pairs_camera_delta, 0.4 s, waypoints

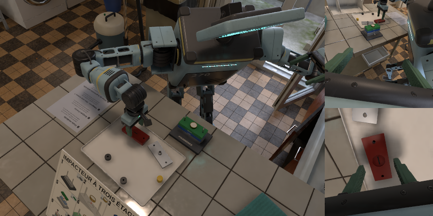R -116 86 1065, -6 63 78, -60 60 -53, 64. L 564 -147 1012, -90 39 18, -20 -75 62, 110. Base. Camera 950, 6 -62 -78

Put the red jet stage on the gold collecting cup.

R: position x=-2 y=+23 z=+29 rotation rx=-0.1 ry=+0.0 rz=+0.1 | base forward=+0 left=+0 turn_left=+0.0
